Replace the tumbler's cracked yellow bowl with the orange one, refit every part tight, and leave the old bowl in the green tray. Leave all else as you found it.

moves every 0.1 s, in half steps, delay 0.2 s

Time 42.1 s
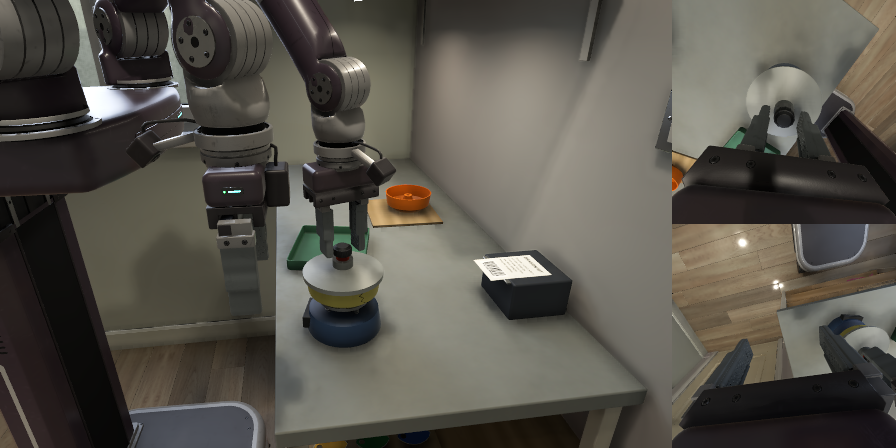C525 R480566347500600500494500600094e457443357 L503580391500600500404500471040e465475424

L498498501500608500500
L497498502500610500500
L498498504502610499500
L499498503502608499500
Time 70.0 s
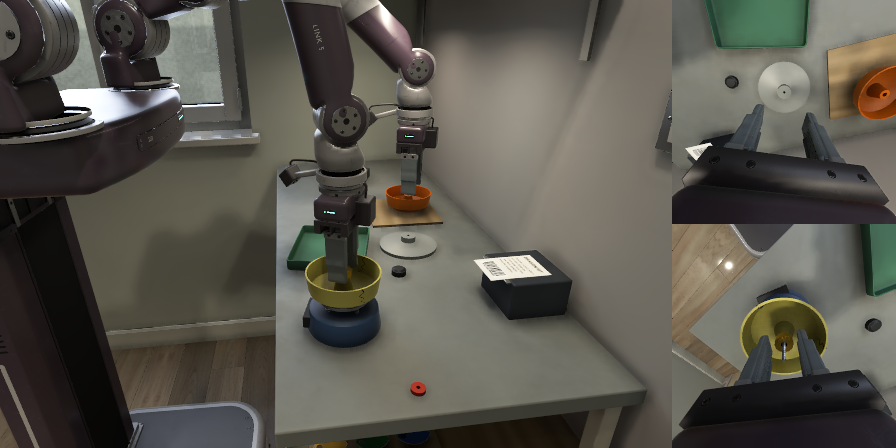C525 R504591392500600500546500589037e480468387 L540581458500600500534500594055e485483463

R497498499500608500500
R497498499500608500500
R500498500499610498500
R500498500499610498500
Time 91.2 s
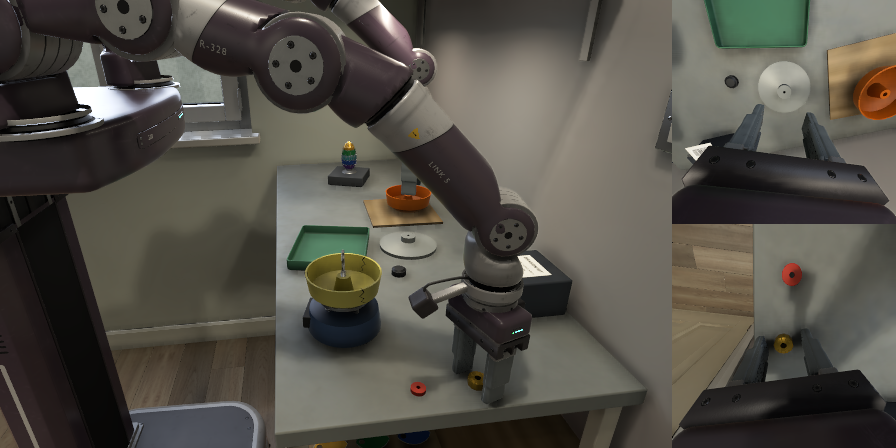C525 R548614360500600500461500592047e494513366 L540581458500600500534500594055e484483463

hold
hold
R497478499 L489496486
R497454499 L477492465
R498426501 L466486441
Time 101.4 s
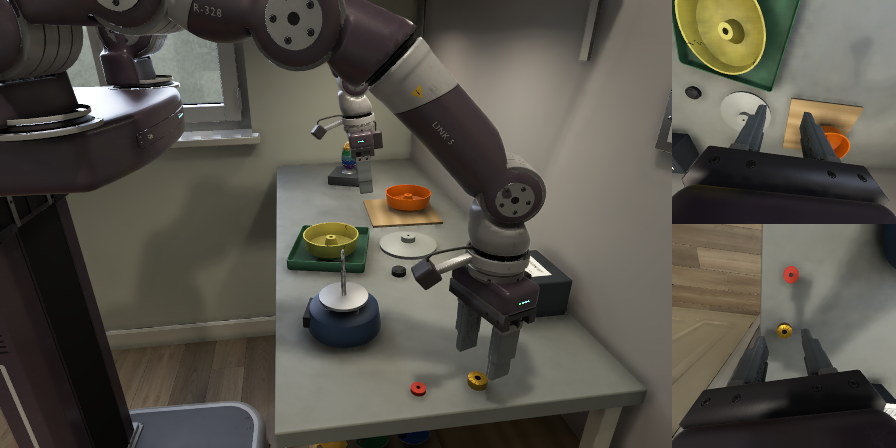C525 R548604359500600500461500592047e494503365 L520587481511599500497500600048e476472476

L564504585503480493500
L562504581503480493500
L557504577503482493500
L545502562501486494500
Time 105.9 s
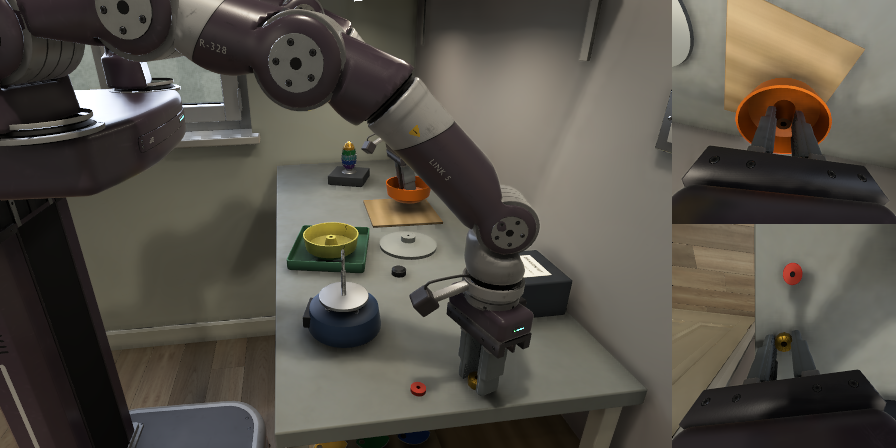C525 R548614359499600500461500592023e494513365 L549597509519598504479500598025e485498492

L466454403499524503500
L461468396499522503500
L460474395498522501500
L460476395498520501500
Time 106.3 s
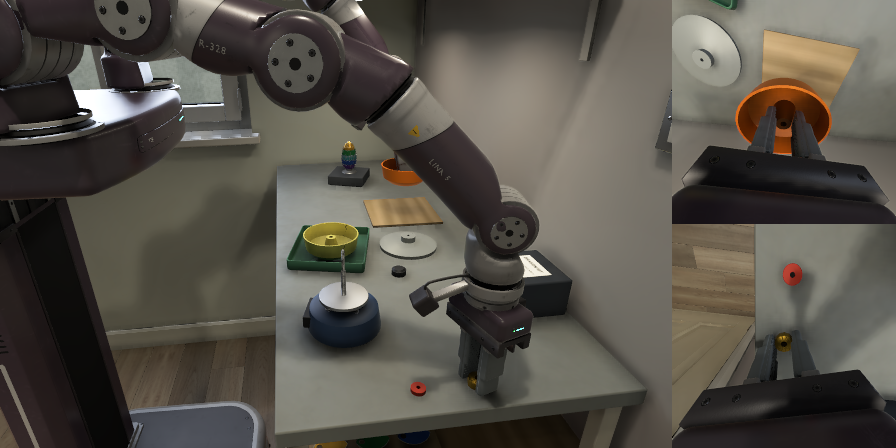C525 R548614359499600500461500592023e494513365 L543583494520598501497500600025e482480484

L460476395498520501500
L460476395498520501500
L460476395500520500500
L460478395500520500500
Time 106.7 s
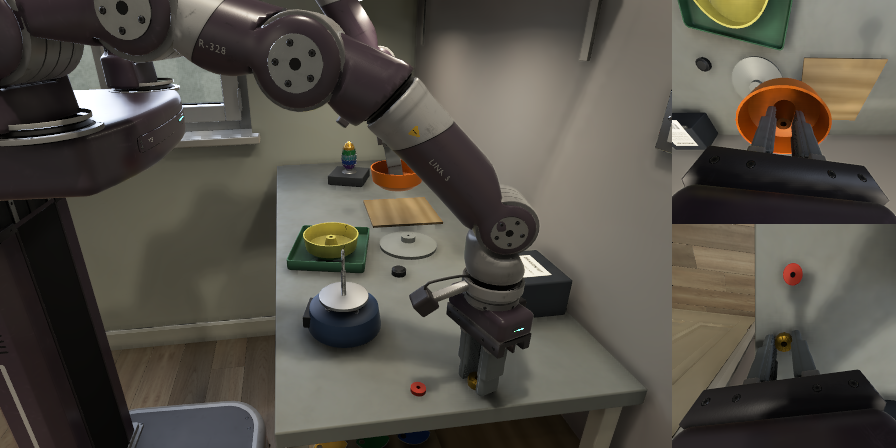C525 R548614359499600500461500592023e494513365 L533578469520598498515500599025e476468469

L460476395498522501500
L460478395498522501500
L459480393498520501500
L459482393498522501500
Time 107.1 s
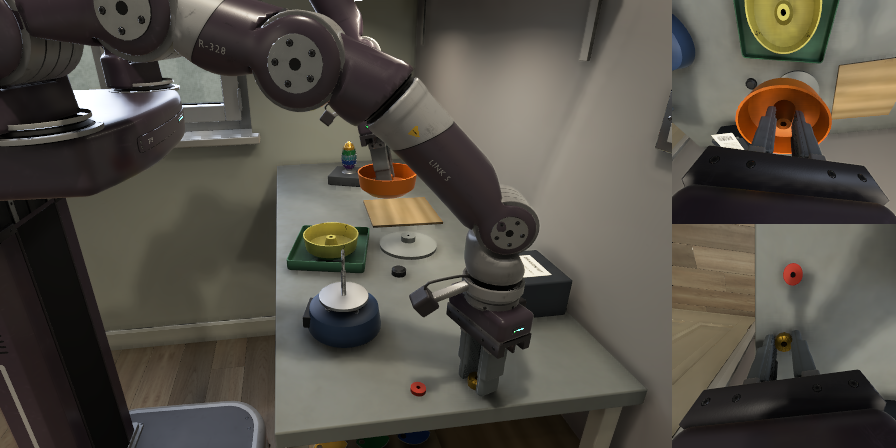C525 R548614359500600500461500592023e494513365 L524573446519598495530499595025e471462456

L458488394498522501500
L458492391498522501500
L459496393498522501500
L459500393498524501500
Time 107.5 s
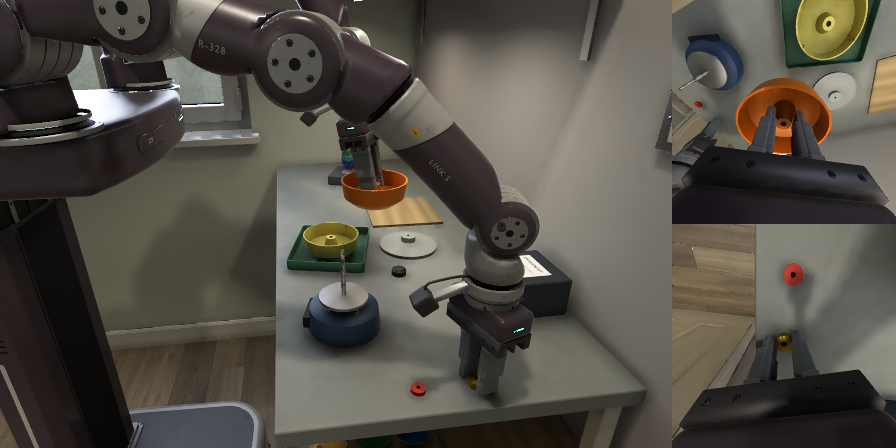C525 R548614359500600500461500592023e494513365 L515570423518598492544499590025e465460444

L458502394498524501500
L460502402497522499500
L468500421499516498500
L477498446500512500500
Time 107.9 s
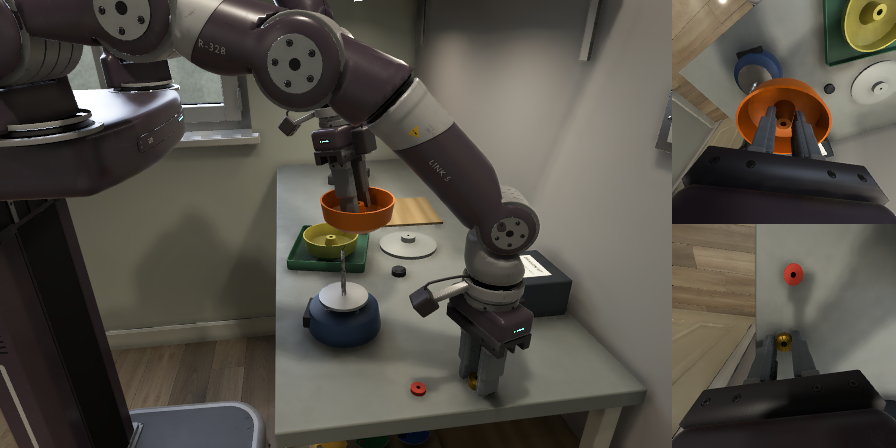C525 R548614359499600500461500592023e494513365 L507570400515598489559500581025e461462432

L486498471
hold
L498498501497500499500
hold
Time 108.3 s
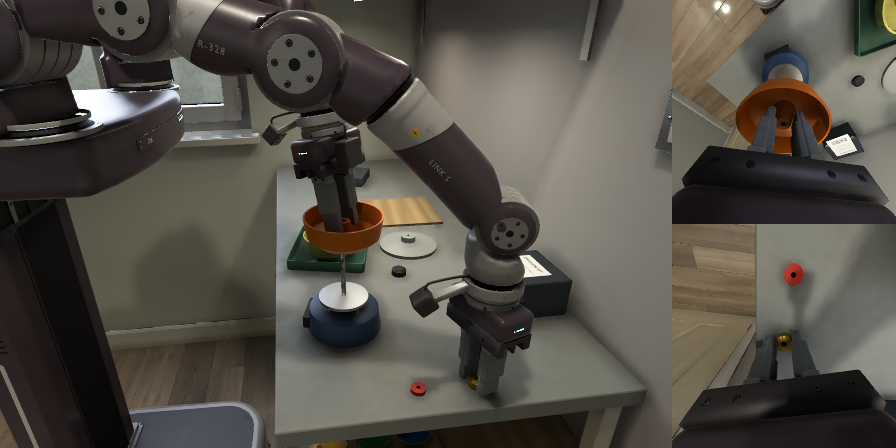C525 R548614359500600500461500592023e494513365 L503571391515598489565499576025e459464428

L498498501
hold
L497506502
L498516504
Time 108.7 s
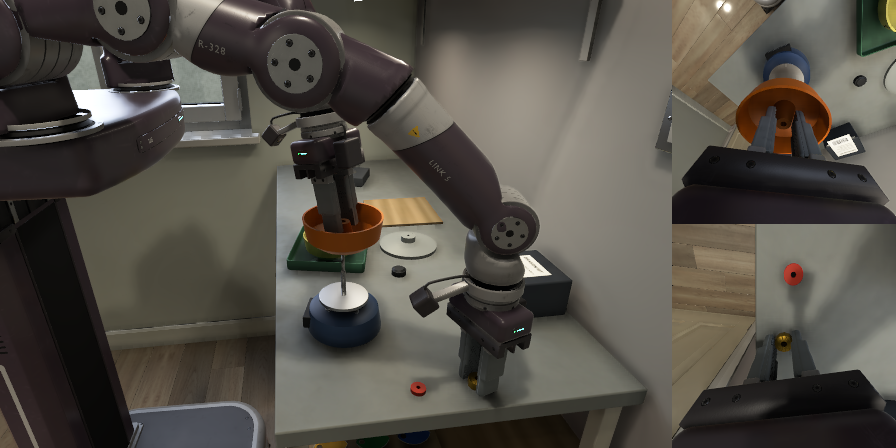C525 R548614359500600500461500592023e494513365 L503571390515598487565500576025e459464428

L498520504
L497522502
L498528501
L498534501
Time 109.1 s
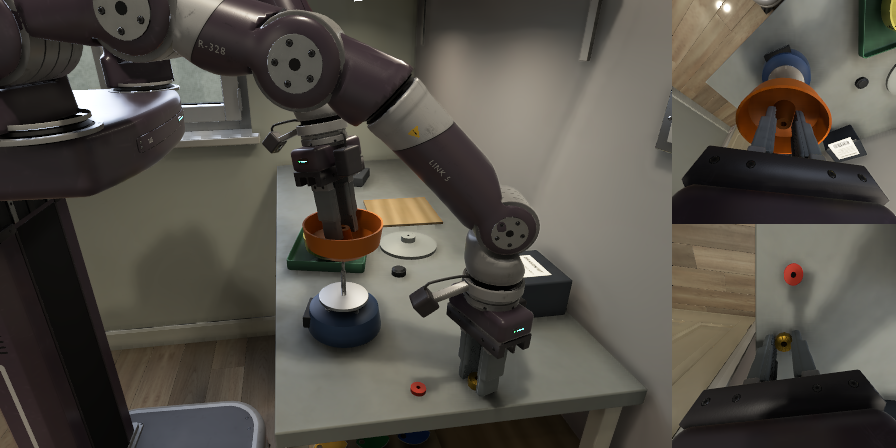C525 R548614359499600500461500592023e494513365 L503575391515598488565500576025e460467427

L497540502
L498542501
L497542502
L497542502
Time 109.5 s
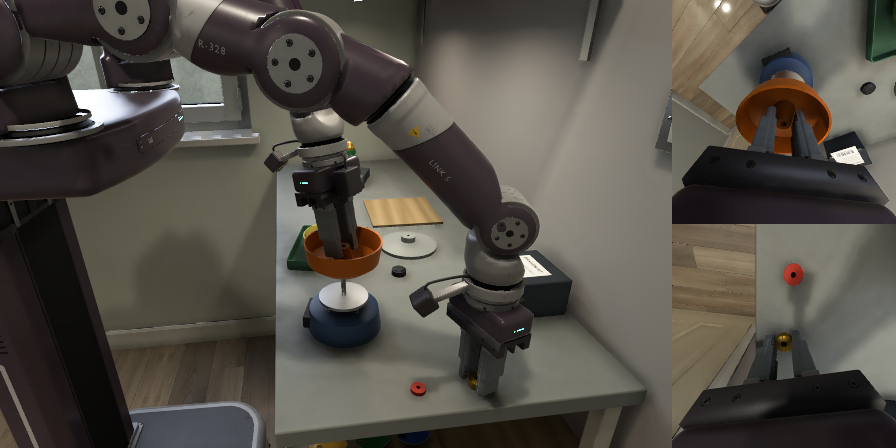C525 R548614359499600500461500592023e494513365 L503582391515598488565500576025e462471426

L498530501
L497520499
L497514499
L497512499
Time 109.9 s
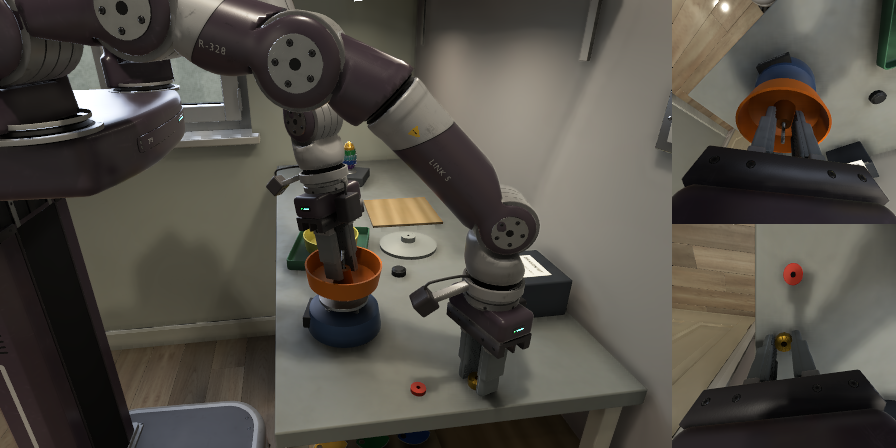C525 R548614359500600500461500592023e494513365 L503591391515598488565500576025e464479424

L497508499
hold
hold
L497502499500500500524
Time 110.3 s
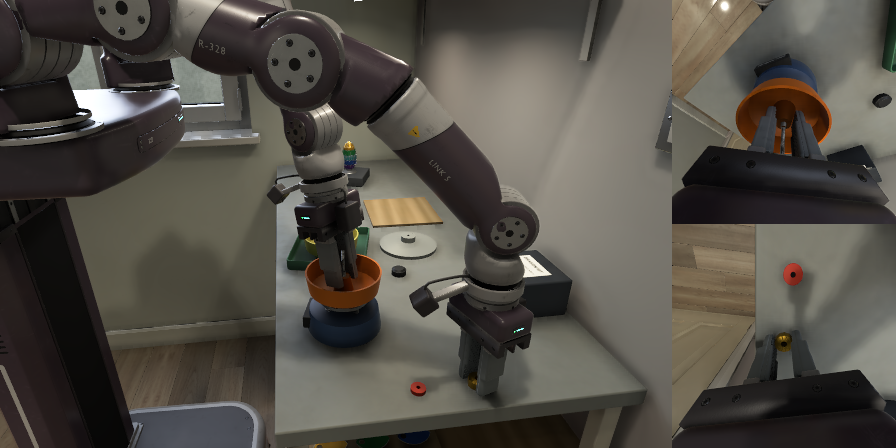C525 R548614359500600500461500592023e494513365 L503593391515598487565500576025e465480424

hold
L497500499
hold
hold
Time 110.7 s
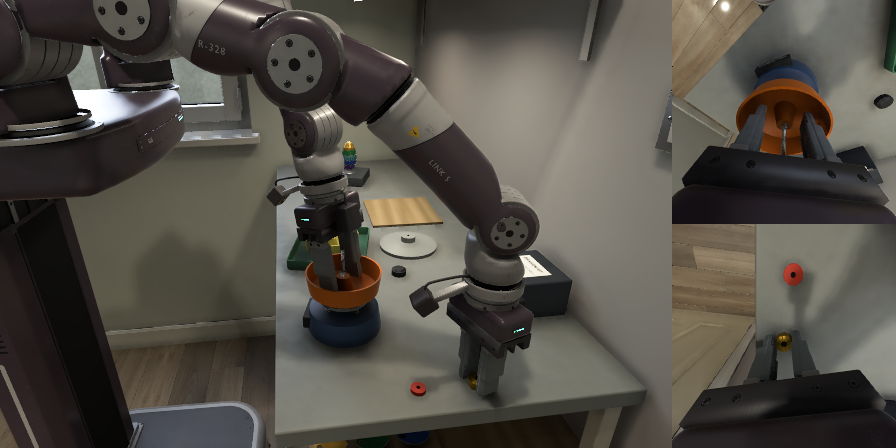C525 R548614359500600500461500592023e494513365 L503594391515598487565500576049e465481423

hold
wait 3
L498498504
hold
hold
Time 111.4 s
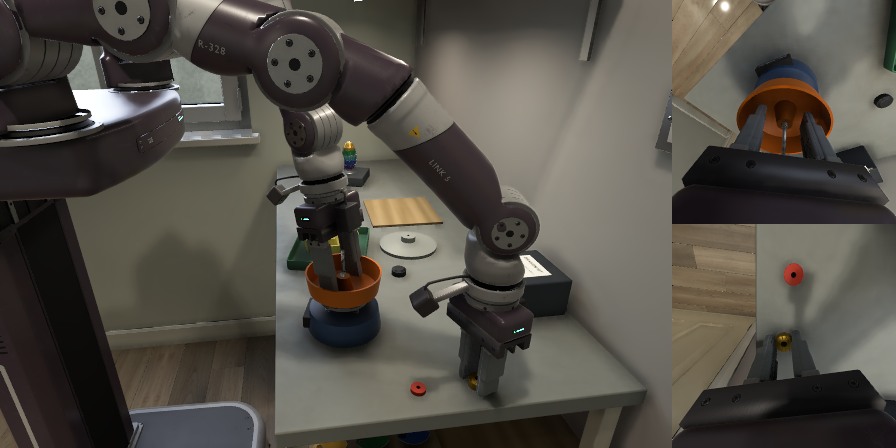C525 R548614359500600500461500592023e494513365 L503594391515598487565500576049e465481423

hold
R497478502500492500500 L498480501501500502500
R497454502500482500500 L498460501504500502500
R491430508500472500500 L499446503504500502500
R483416514500466500500e499406506 L499438503502500503506e496478505
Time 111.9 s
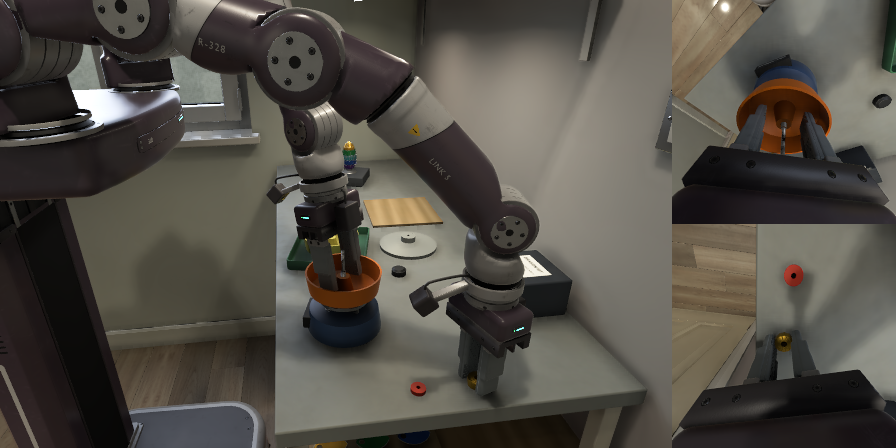C525 R548612359500600500459500591023e494511365 L503592391514598488565500576049e464479424

R469408525500466500500e499444506 L500434507503500505500e493458512
R456408535500466500500 L505438516
R442414542500466500500 L520460542504500502500
R437422546501464502500 L536482570505500504500
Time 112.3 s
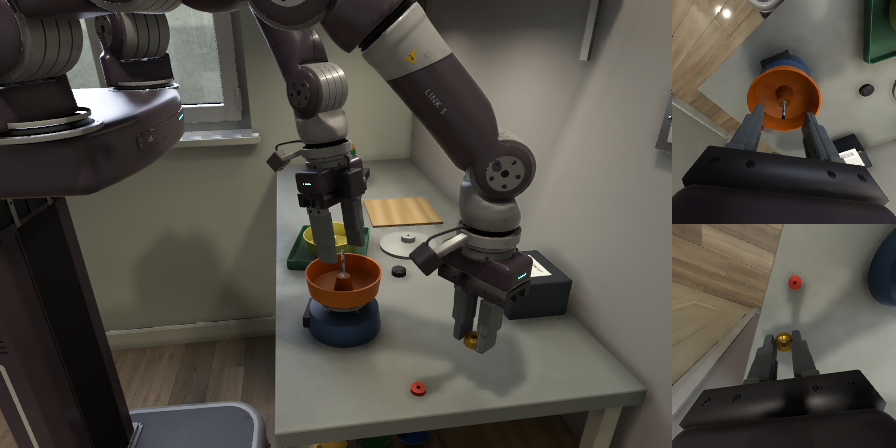C525 R544596362500600500439500579023e491493367 L503579391512599490565500576055e462470426

R434438552499462503500 L545496585503500505500
R429456556499462503500 L547504591503500505500
R422472560501464502500 L547510591
R418484560501464502500 L546516589504500502500
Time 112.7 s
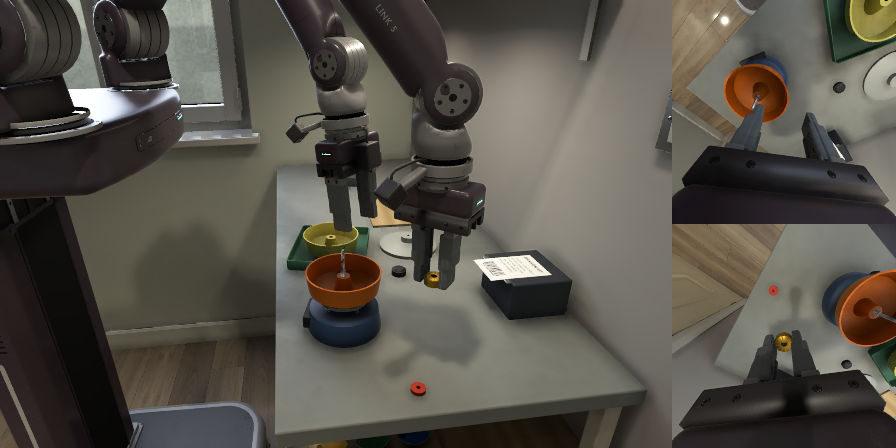C525 R531580372501600499420501560023e482473373 L510574404509599492565500576055e466466434

R416494562501464502500 L543524589505500504500
R420500561501466502500 L544532586505500504500
R436502548499472503500 L543542584504500502500
R455502534499480503500 L542548583506498501500
